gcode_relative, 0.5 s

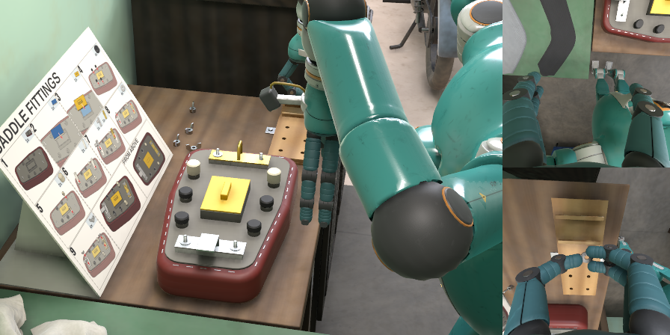R 384 -371 64, 1 -1 -100, -100 -9 -1, 5, tips 0 -14 129, 12 8 131, -12 9 131. L 300 250 291, 0 0 -100, 0 -100 0, 126, tips 0 75 145, 12 -74 147, -12 -74 147. Base. Camera 239 1149 912, 14 -82 -56, -98 -18 1

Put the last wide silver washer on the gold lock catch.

T1 G91 G1 X24.1 Y120.7 Z40.1 A0.3 B0.0 C21.7 S0.0
